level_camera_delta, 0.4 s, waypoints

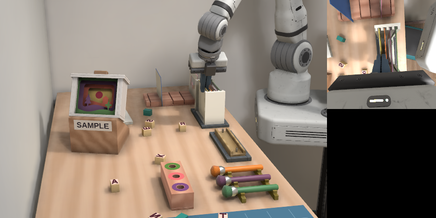R 127 451 1459, -6 94 34, 99 1 16, 1. Camera 1364, 0 34 94, 100 1 0

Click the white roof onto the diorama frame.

R500502500500500500506
